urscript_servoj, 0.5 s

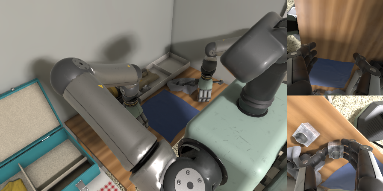R joints 104 79 -126 114 -69 -6 -11, 391 -440 26, -1 0 -100, -70 72 0, 35, tips 0 -25 144, 23 24 146, 0 28 147, -23 27 146. L joints 116 9 -125 106 -54 17 10, 472 28 114, -1 0 -100, 100 9 -1, 99, tips 0 59 145, 23 -57 147, 0 -57 147, -23 -58 147. Torso joints 702. Base. Camera -14 406 886, 53 -49 -69, -70 -72 -3
servoj([1.8211, 1.3734, -2.1980, 1.9895, -1.2035, -0.1062, -0.1899]) # right
rq_move(184) # right
set_thumb([0.000, -0.025, 0.144]) # right
set_index([0.023, 0.024, 0.146]) # right
set_middle([0.000, 0.028, 0.147]) # right
set_ring([-0.023, 0.027, 0.146]) # right
servoj([2.0211, 0.1539, -2.1803, 1.8572, -0.9456, 0.2892, 0.1795]) # left
rq_move(55) # left
set_thumb([0.000, 0.059, 0.145]) # left
set_index([0.023, -0.057, 0.147]) # left
set_middle([0.000, -0.057, 0.147]) # left
set_ring([-0.023, -0.058, 0.147]) # left
set_torso([0.702])
set_base([0.000, 0.000, 0.0000])

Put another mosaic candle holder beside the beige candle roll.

servoj([1.8635, 1.3880, -2.1592, 2.0102, -1.2791, -0.0766, -0.1669]) # right
rq_move(213) # right
set_thumb([0.000, -0.014, 0.141]) # right
set_index([0.023, 0.021, 0.145]) # right
set_middle([0.000, 0.018, 0.145]) # right
set_ring([-0.023, 0.019, 0.144]) # right
rq_move(54) # left
set_index([0.023, -0.058, 0.147]) # left
set_middle([0.000, -0.058, 0.147]) # left
set_ring([-0.023, -0.058, 0.146]) # left
set_base([0.000, 0.000, 0.0003])
